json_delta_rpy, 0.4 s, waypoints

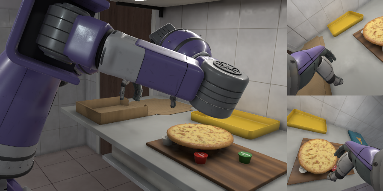R 442 -50 183, -7 11 -99, 96 -27 -9, 68, tips 15 5 124, 21 88 125, 4 89 125, -12 89 122. L 377 287 139, -15 -12 -98, -95 -27 17, 68, tips 15 -5 124, 21 -88 125, 4 -89 125, -12 -89 122. Base. Camera -2 -744 381, 38 90 -21, 92 -39 3

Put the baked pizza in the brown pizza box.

{"right": {"position": {"x": 22.7, "y": -15.3, "z": -8.0}, "rotation": {"roll": 5.1, "pitch": 5.2, "yaw": -15.4}, "grip": 0.51, "thumb": {"thumb_x": 0.0, "thumb_y": 8.9, "thumb_z": 0.0}, "index": {"index_x": 0.0, "index_y": -9.9, "index_z": 0.0}, "middle": {"middle_x": 0.0, "middle_y": -10.0, "middle_z": 0.0}, "ring": {"ring_x": 0.0, "ring_y": -11.0, "ring_z": 0.0}}, "left": {"position": {"x": 36.6, "y": -36.7, "z": 1.9}, "rotation": {"roll": -4.5, "pitch": 4.3, "yaw": 15.5}, "grip": 0.50, "thumb": {"thumb_x": 0.0, "thumb_y": -8.9, "thumb_z": 0.0}, "index": {"index_x": 0.0, "index_y": 10.4, "index_z": 0.0}, "middle": {"middle_x": 0.0, "middle_y": 10.0, "middle_z": 0.0}, "ring": {"ring_x": 0.0, "ring_y": 11.0, "ring_z": 0.0}}, "base": {"forward": -0.1, "left": -0.1, "turn_left": 0.0}}
